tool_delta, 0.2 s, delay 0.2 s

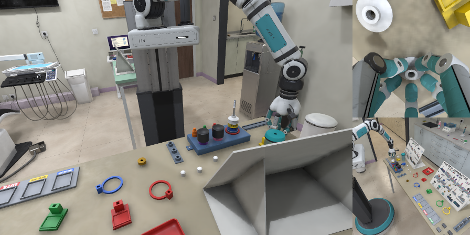R 394 436 631, 0 100 1, -32 -1 95, 27, tips 0 -21 147, 21 -7 147, 13 17 147, -13 18 147, -21 -7 147. Base. Camera 1319, -3 48 88, 100 7 0

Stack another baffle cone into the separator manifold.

R500499505500500500488t500506499i494502499m496494499r504494499l507502499 B500500500
